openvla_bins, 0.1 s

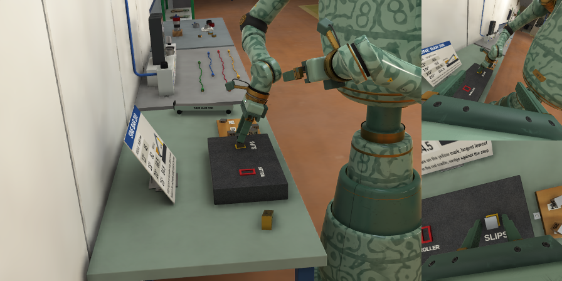R 91 -17 1546, -34 88 35, -5 -38 92, 44. L 229 -156 1149, -25 -2 97, 95 -20 24, 110. Base. Camera 674, -6 -92 -39

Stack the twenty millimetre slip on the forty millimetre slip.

130 124 126 128 128 128 102 128 128 128 128 128 128 255 128 128 128
